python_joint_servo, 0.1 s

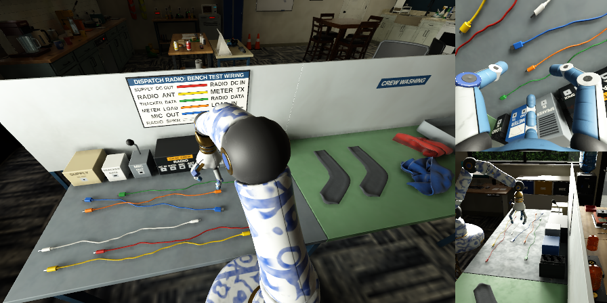R joints -27 22 -15 100 7 59 -16, 494 121 162, -1 0 -100, 90 43 -1, 75, tips 0 -52 147, 37 21 145, -37 21 145. Torso joints 541. Base. Head -10 42. Camera 22 137 723, 73 -13 -67, -17 -99 0
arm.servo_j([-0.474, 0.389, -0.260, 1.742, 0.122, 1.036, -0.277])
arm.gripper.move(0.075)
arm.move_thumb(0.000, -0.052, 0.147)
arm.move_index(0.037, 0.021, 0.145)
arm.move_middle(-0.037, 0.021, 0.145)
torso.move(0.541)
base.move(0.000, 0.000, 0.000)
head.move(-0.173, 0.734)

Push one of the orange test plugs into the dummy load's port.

arm.servo_j([-0.480, 0.518, -0.331, 1.751, 0.217, 0.906, -0.142])
arm.gripper.move(0.055)
arm.move_thumb(0.000, -0.043, 0.144)
arm.move_index(0.026, 0.015, 0.133)
arm.move_middle(-0.026, 0.015, 0.133)
